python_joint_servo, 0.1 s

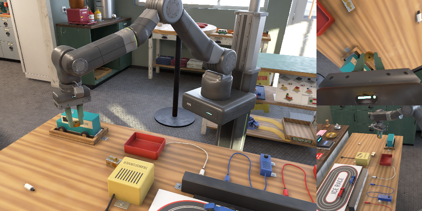R joints 1 63 42 0 75 -89, 755 -73 120, 0 0 -100, 100 -2 0, 25. Torso joints 487. Base. Camera 1031 675 547, -59 -68 -43, -76 65 2
arm.servo_j([0.012, 1.098, 0.740, 0.001, 1.304, -1.559])
arm.gripper.move(0.025)
torso.move(0.487)
base.move(0.000, 0.000, 0.000)

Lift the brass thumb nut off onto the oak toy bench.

arm.servo_j([-0.015, 1.151, 0.742, -0.002, 1.247, -1.196])
arm.gripper.move(0.019)
